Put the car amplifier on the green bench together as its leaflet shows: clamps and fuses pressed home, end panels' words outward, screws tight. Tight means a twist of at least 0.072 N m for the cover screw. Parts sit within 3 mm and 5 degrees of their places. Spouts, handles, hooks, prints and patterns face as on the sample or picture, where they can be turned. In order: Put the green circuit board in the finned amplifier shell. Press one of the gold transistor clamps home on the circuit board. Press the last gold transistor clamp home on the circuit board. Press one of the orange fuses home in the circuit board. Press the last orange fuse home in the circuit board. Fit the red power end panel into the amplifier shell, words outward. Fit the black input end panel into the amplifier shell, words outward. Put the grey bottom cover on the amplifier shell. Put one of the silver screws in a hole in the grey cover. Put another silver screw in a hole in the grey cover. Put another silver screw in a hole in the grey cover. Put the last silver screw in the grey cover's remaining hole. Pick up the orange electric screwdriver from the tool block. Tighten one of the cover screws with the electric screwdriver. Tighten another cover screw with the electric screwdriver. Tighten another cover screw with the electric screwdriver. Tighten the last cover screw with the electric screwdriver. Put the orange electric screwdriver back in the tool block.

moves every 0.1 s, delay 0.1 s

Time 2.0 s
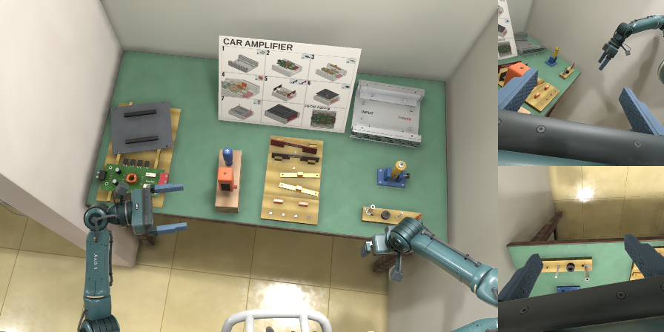C569 R583837310499600500400499492110e622742260 L450806334599507515517473405110e396834257

hold
R500497500 L500497500
R500490500e500491499 L500490500e500491500
R500483500e500483500 L500483500e500482500
R500481500e500479502 L500480500e500479499
R500484500e500482502 L500485500e500482499
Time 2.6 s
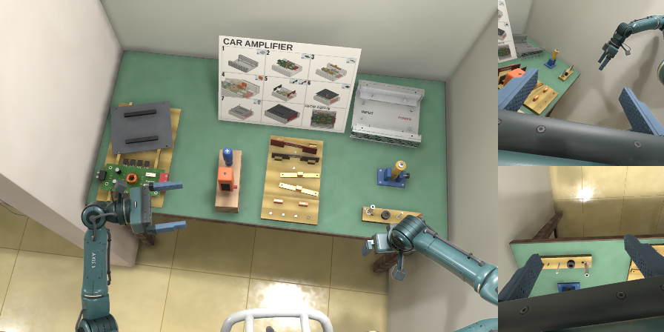C569 R583832310499600500400499492110e622738260 L450801334599507515517473405110e396830257

R500492500e500490501 L500492500
R500498500 L500498500
hold
hold
hold
hold
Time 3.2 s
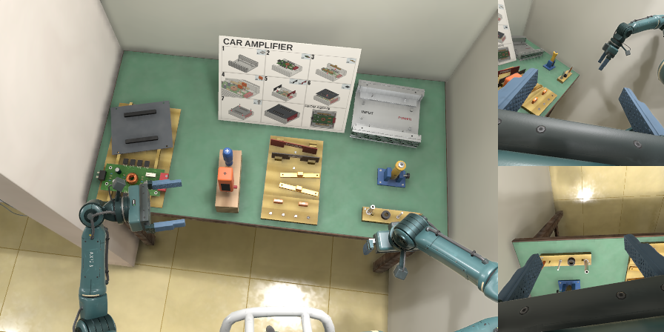C569 R583829310499600500400499492110e622733260 L450798334599507515517472405110e396825257

B500502502
B501506506
B503511512
B504517518
B504522522
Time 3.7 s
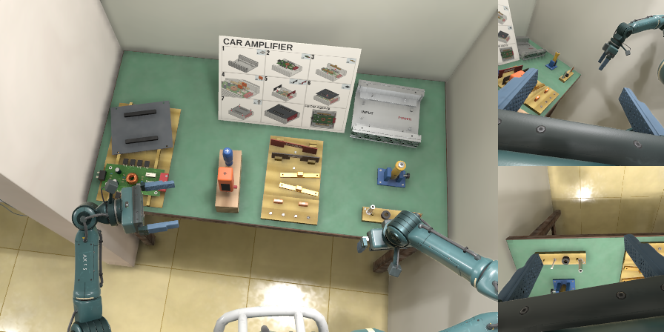C569 R577829313499600500401499490110e619733263 L444798333598507518519473406110e393825255

B505526526
B505529530
B506531534
B506534536
B507536538
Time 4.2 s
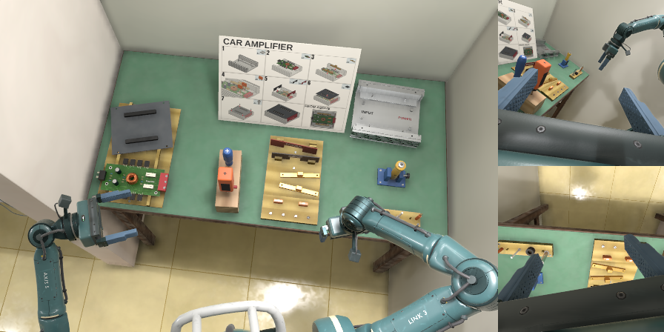C569 R551829321499600500402499479110e599733276 L416798327596507529530473409110e375825244

B507537539
B507537539
B506537538
B506535536
B506533535
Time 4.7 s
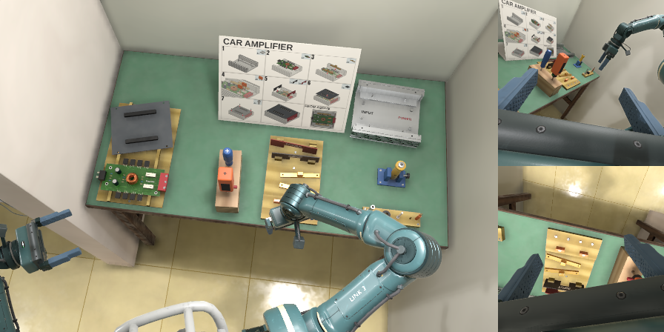C569 R515829328499600500406499465110e570733290 L381798314590507542542472414110e353825227

B506530532
B505527528
B504523524
B503518519
B503513514
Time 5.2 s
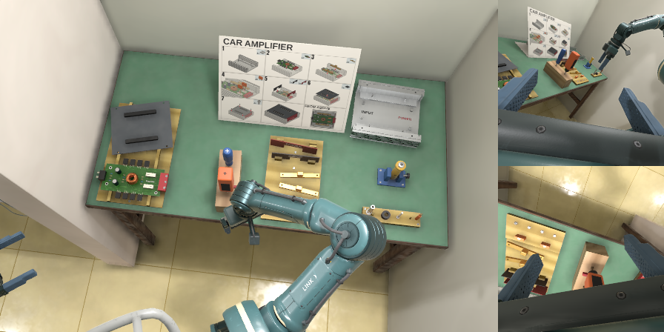C569 R488829329499600500411499455110e545733298 L356798301585507552552473419110e337825210

B502508509
hold
hold
hold
hold
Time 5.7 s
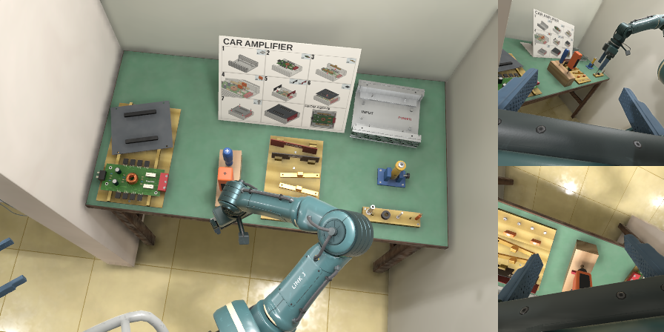C569 R483829329499600500412499453110e539733299 L352798298584507554553473420110e333825206

R499499503501499501500
R498499507504498502500
R497498512506497503500
R495496516508495504500
R493494521511494505500
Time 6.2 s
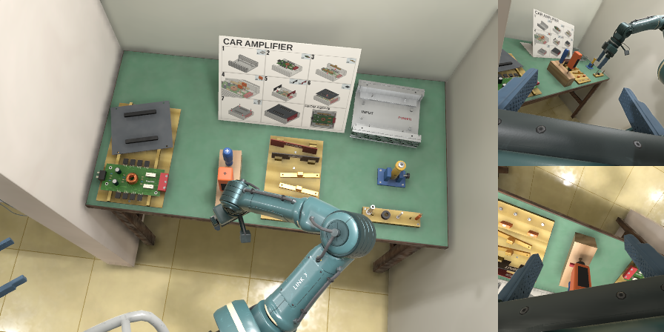C569 R482828333495600506413499450110e540734299 L352798298584507553553473420110e333825206

R491491525514492506500
R489488528516491507500
R487484531518489508500
R485479533521487509500
R483474533523485509500
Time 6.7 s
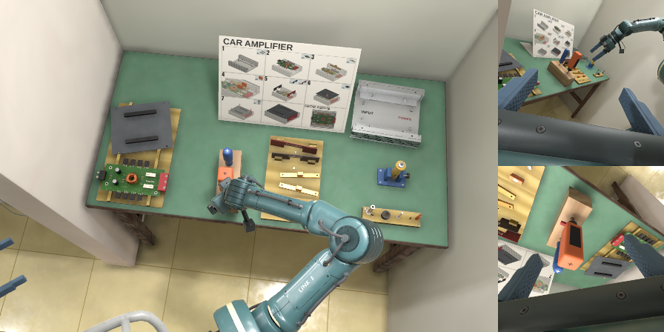C569 R476822348479593532423504436110e544736297 L352798298584507554553473420110e333825206

R481469531525484509500e512508492
R479464528526483509500e512509492
R477458524528481509500e514512492
R477454519530479508500e514515493
R476452512531477507500e514517493
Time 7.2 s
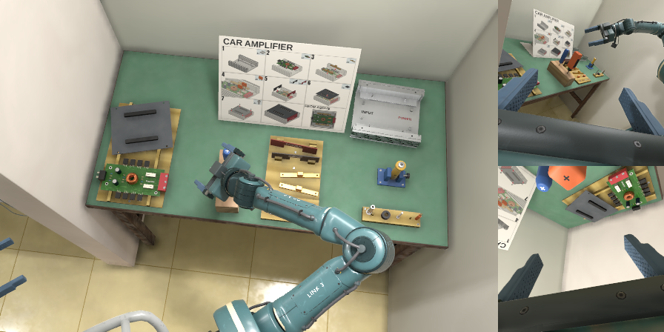C569 R465802363449563559444528422110e551742293 L352798298584507554553473420110e333825206

R476451503532476505500e513519494
R476450494533476504500e512520495
R477452485534475503500e512522496
R478457477535474501500
R480463470536473499500
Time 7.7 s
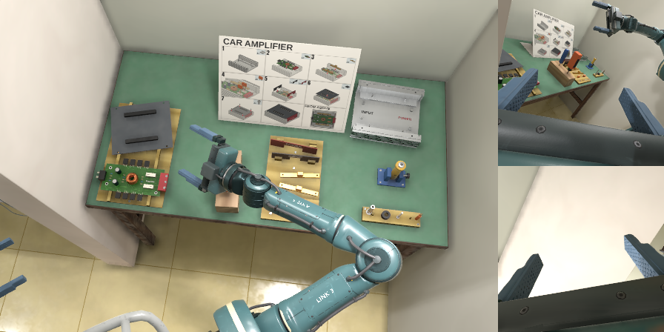C569 R453779361421525556472566431110e558751290 L352798298584507553553473420110e333825206

R483471464536474498500e508524499
R487479460536474496500e507526500
R490489458535475493500e506526501
R493499459535476491500e503523503
R495508460535476489500e502521504
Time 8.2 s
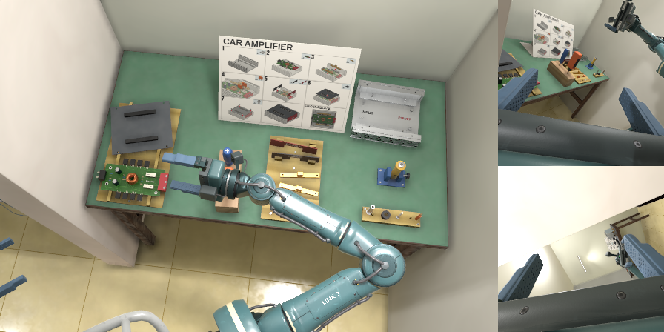C569 R445764341402503520499598481110e562763289 L352798298584507553553473420110e333825206

R499517464534478488500e500521505
R503523470532480487500e500521505
R505527477531481485500
R507530485529483484500
R510532492528485484500
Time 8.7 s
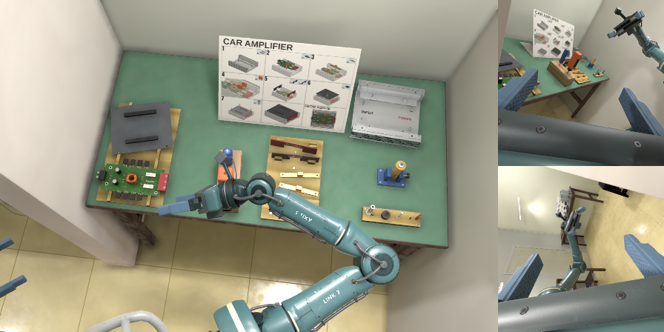C569 R446775323405526486516584552110e562774292 L352798298584507554553473420110e333825206

R511531498527488484500
R512530503525490484500e495510507
R513527508523491484500e494510508
R514524512521493484500
R513521514519495484500
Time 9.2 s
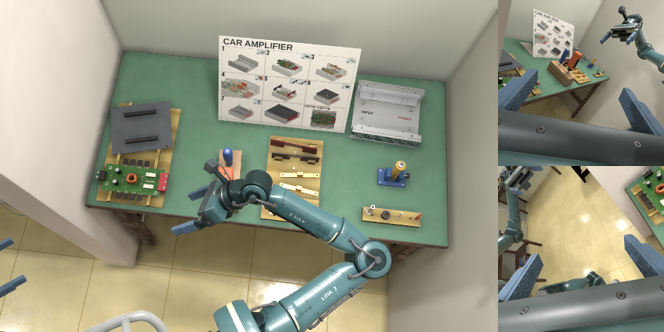C569 R452791324420559488520545587110e559782296 L352798298584507554553473420110e333825206

R513517515517496486500
R512513516515497487500
R511510515513498489500
R510508514511499490500
R509506512509499491500e493507507
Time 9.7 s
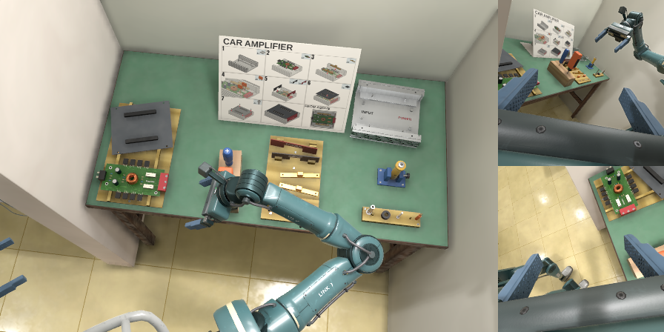C569 R458799332436577504521512597110e556786300 L352798298584507554553473420110e333825206

R507504510507500493500e495507505
R506503508505500495500
R504501504503500497500
R501500502
hold
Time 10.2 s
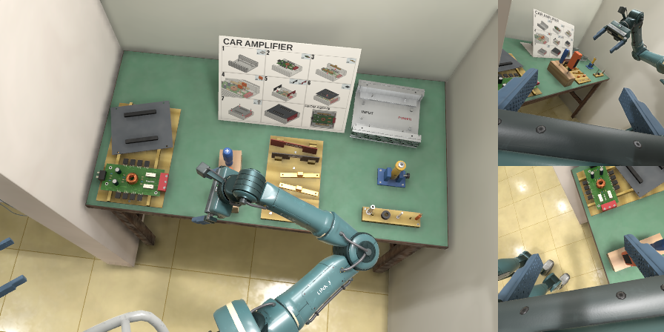C569 R461800336444582512521500598110e554788302 L352798298584507554553473420110e333825206

hold
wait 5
R495503502500502500460 L500501500501499501460
R490508506500504500460 L501501501501497503460
R482515511500506500460 L502503501502494506460
R476521516500509500460 L502503502504492508460
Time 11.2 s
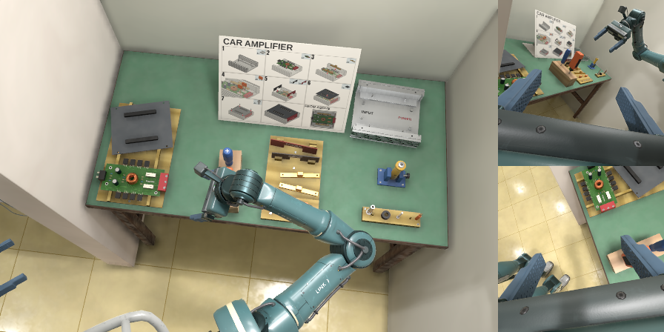C569 R459802338444582514524500597098e552790304 L352798298583509555555474421097e333825205

R469526520501512500464 L503505502505490511460
R465530523501515500500 L503505502505488512460
R464532524500515500500 L503505502503487511460
R464533524500515500500 L503506503502486510500
R464534524501515500500 L503506503500485509500
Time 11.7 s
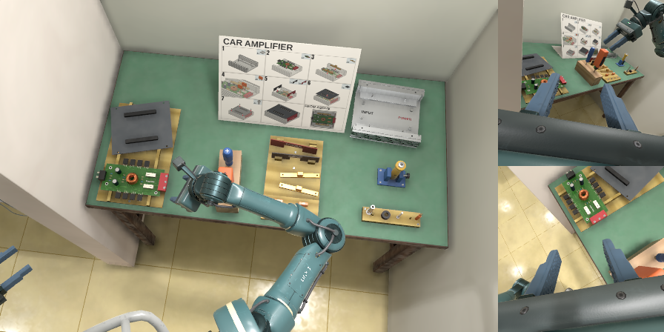C569 R442816348449582526545500589053e535803313 L354801299568519571573492432052e334826196

R465535523501515500500 L503507502497485508500
R466535523501514500500 L504507501495484506500
R466536523500514500500 L504507501494483504500e495491488
R466537522500514500500 L504508501493483503500e496494493
R467538522501514500500 L504508501493483503500e498496500
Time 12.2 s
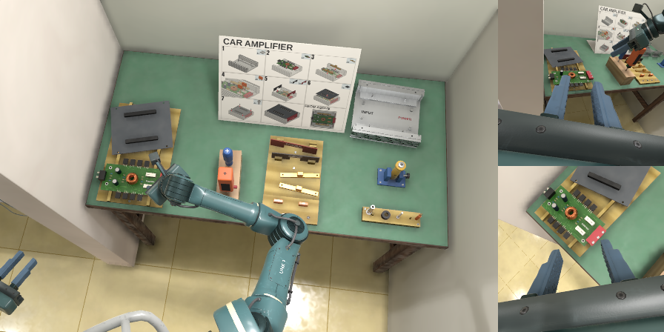C569 R425832359457582537565500576053e514814318 L355804301544530585589500454030e332822186

R468538522501514500500 L503507501493483502500
R468538521500514500500 L503508501492483502500
R468539521500513500500 L503509501492483502500
R469539520501513500500e457498499 L503508500492483501500
R473535517501512500500e462490502 L503508499492483500500
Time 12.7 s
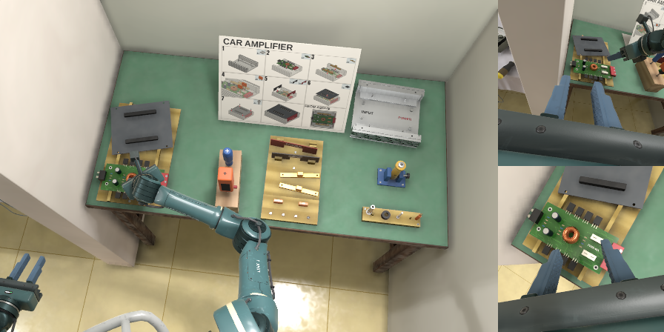C569 R405854372469582548583500555053e491821316 L357809301512544589599500487030e332823191

R479528516501510500500e466486502 L503508499492483500500
R485521512500507501500e473487501 L504508499493485500500
R491513508500504501500e482490501 L503506500494487500500
R496506504e492495501 L502505499496491500500
R499502501500501500500 L502503499497494500500
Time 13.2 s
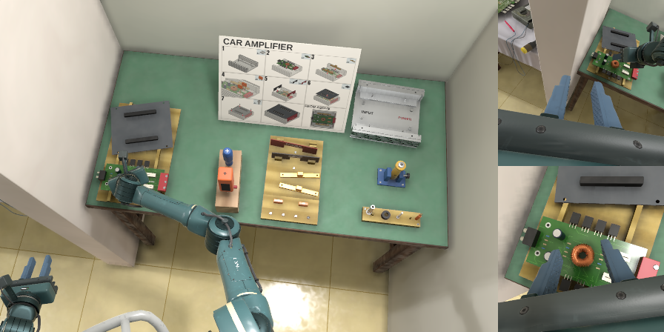C569 R394868379477582552591500541053e474815317 L359813301486555582599499517030e336828204

hold
hold
hold
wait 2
L499501500
hold
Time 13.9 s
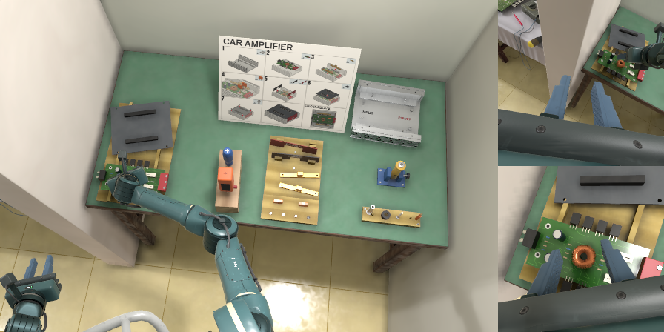C569 R393868379477582553591500540053e473814317 L359813301482558580598500522030e337829208

hold
hold
R499507501e498498500
R498514501e495497499
R498518500e493500497
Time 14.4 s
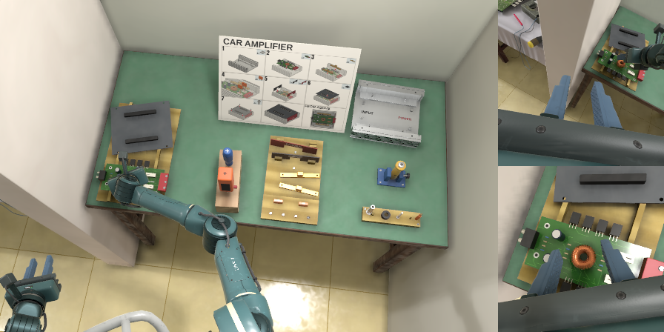C569 R393871379477582553592500540053e473814317 L359814300482558580598500522030e337829207

R499519500
R500518500
R500513500
R500506500
hold
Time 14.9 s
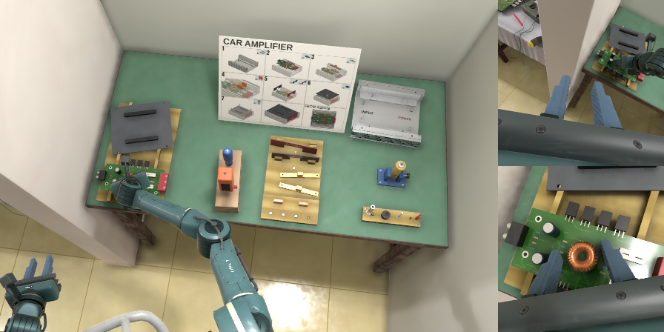C569 R393879379477582553592500540053e469815315 L359814301482558580598500522030e337829207

hold
R500500500500500500460
R500500500500500500460
R500500500500500500460
R500500500500500500460
R500500500500500500490
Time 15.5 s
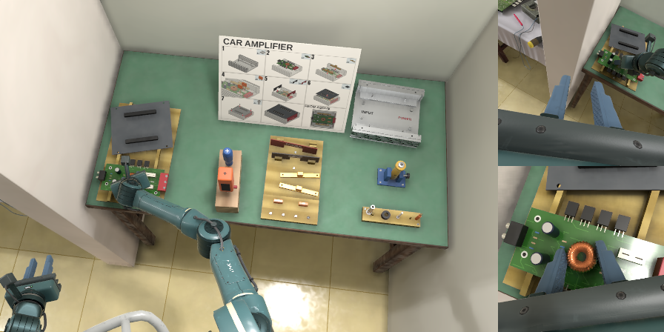C569 R393879380477582553591500540039e469815314 L359814301482558580598500522030e337829207

R500500500500500500490
R500500500500500500490
R500497500
R500494500
R500488501
R501482501
R505477504500499500500
R509474509
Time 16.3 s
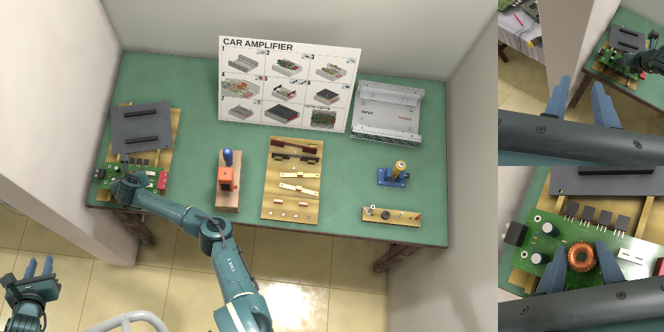C569 R393875380477582553591500540039e471814316 L359814301482558580598500522030e337829207

R517471516500498500500
R524470521500498500500
R530468527500497500500
R533468530500497500500
R535468529500497500500
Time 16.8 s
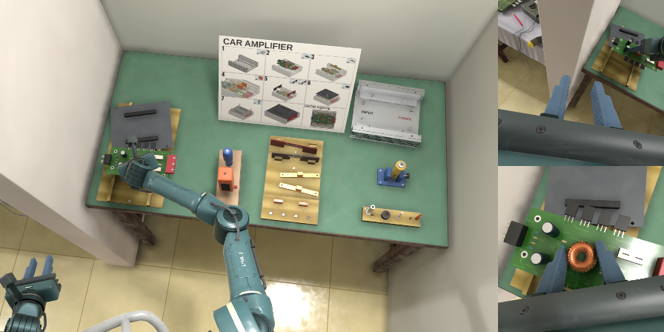C569 R403860389475582552590500544039e482808322 L359814301482558580598500522030e337829207

R536467527500497500500
R538467524500497500500
R540467519500496500500
R542467516501496500500
R544468513500497500500
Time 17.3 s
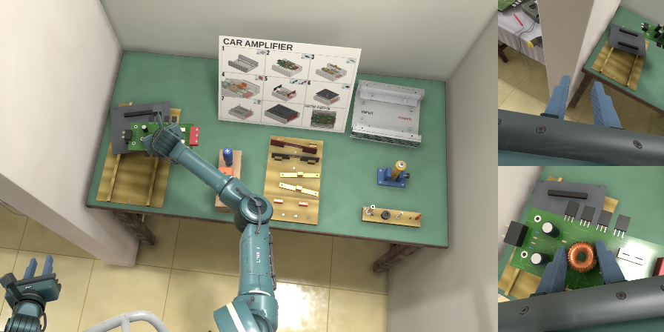C569 R421844402472582550587500549039e496800326 L359814301482558580598500522030e337829207

R545468512500497500500
R545469511500496500500
R546471509500496500500
R546472506500496500500
R548472502500496500500
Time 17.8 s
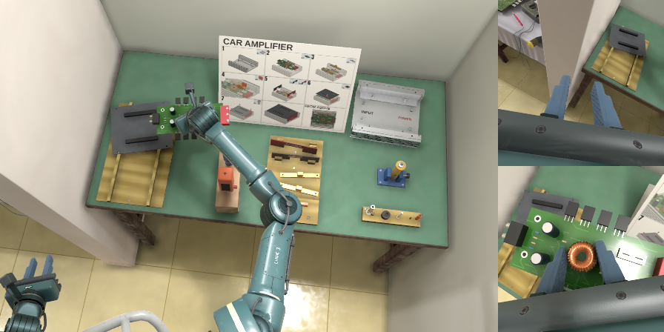C569 R445827409468582548583500556039e513793326 L359814301482558580598500522030e337829207

R548474497500497500500
R549475493500497500500
R548476490500497500500
R543478490500497500500
R537482492500497499500
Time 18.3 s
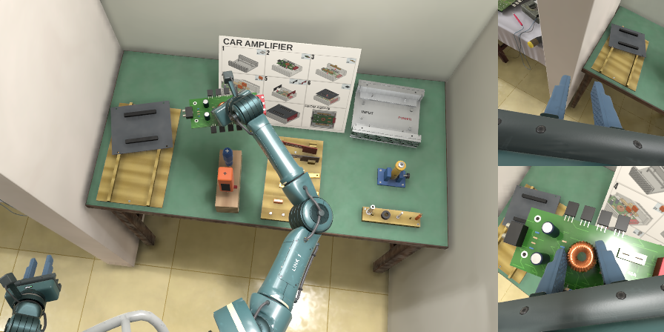C569 R473812408464582545579500562039e530787321 L359814301482558580598500522030e337829207

R526487494
R517491496500499500500
R508495498
hold
hold
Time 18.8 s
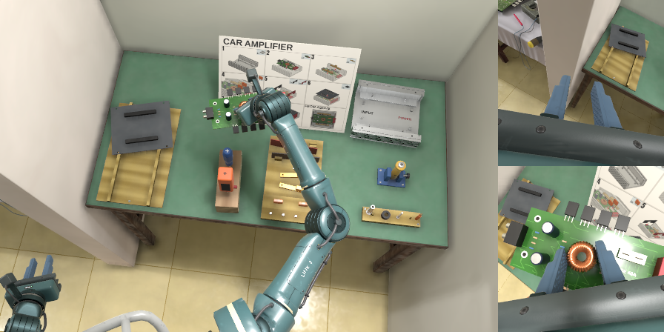C569 R486806405463582544577500564039e538785317 L359814301482558580598500522030e337829207

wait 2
B501500500
B502497498
B504492494
B507487491
B510482488
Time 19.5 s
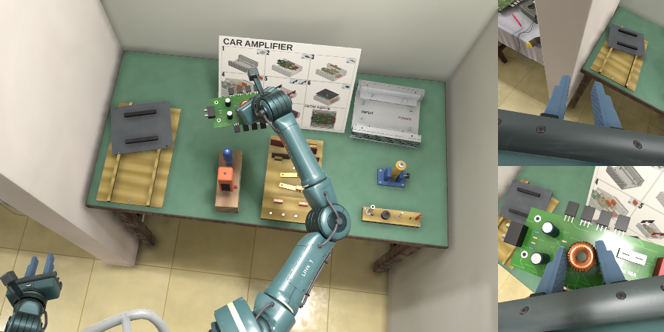C569 R488806406464582544577500564039e539785317 L360814302483557580598500521030e338829210

B511478485
B513475482
B515472480
B517469479
B518466477
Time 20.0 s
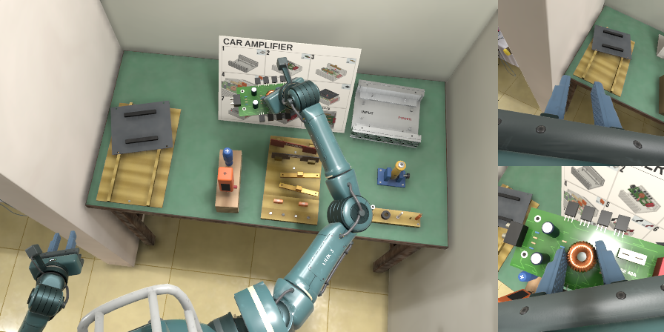C569 R508806415466582547581500559039e553785323 L374814319488558581599500515030e345829227

B518464475
B519463474
B519462473
B520461473
R501500500 B520462474
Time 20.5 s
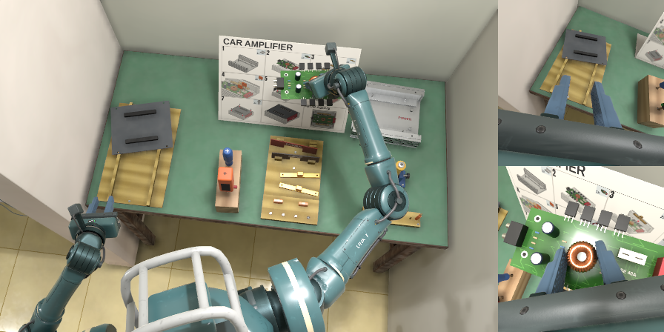C569 R539806427471582550586500551039e576785331 L397814343495558582600500506030e360829255

B520463474
B519464474
B518466475
B517467477
B515470479
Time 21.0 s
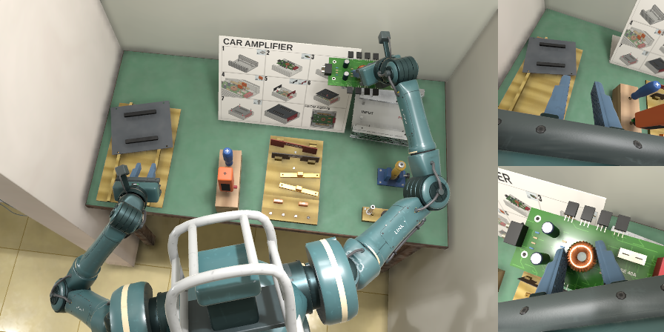C569 R573806435476582552591500542039e600785336 L423814366503558582600500496030e378829282

B514473481
B512477484
B511480486
B509484489
B506488492
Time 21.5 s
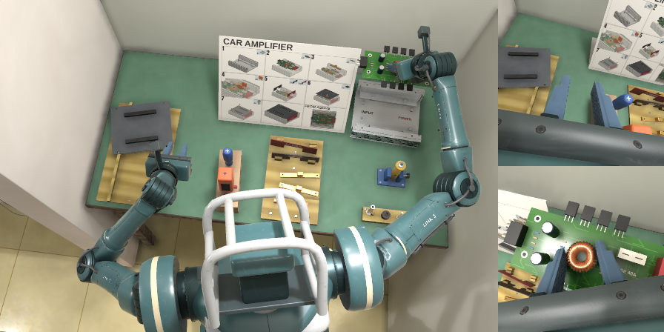C569 R595806439479582553593500537039e617785338 L442814380508558581599500490030e392829299

B504493495
hold
hold
hold
hold
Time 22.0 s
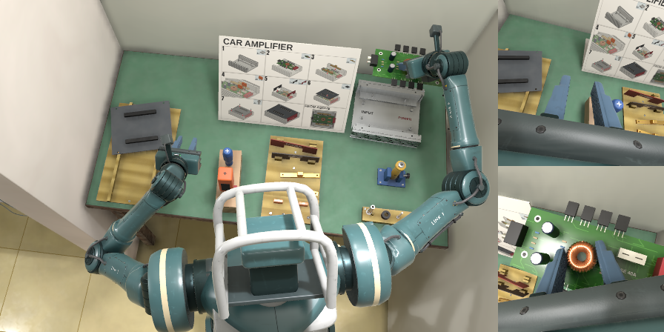C569 R603806440480582554594500535039e621785339 L448814384510558581599500488030e395829304

hold
hold
hold
R500504499
R500511499
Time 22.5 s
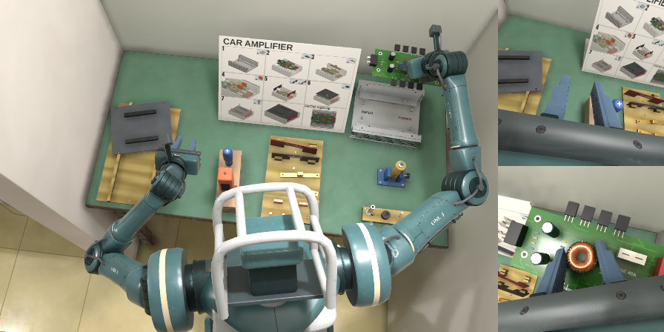C569 R603806440480582554594500535039e621785339 L448814384510558581599500488030e395829304

R501522499
R501531499
R502540499
R502546499
R502549499
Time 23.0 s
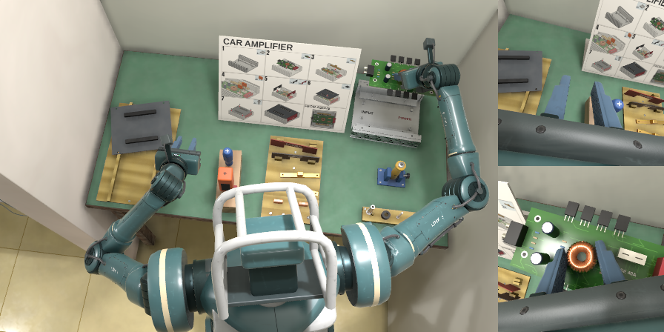C569 R603823440480582554594500535039e622789336 L448814384510558581599500488030e395829304

R502550498
R502550498
R502550499
R501548499
R501546498
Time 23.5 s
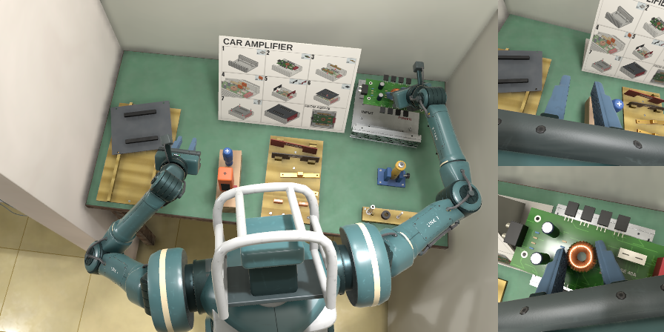C569 R604847440480582554594500534039e621797335 L448814384510558581599500488030e395829304

R502538499
R501529499
R501519499
R501510499
R500504500
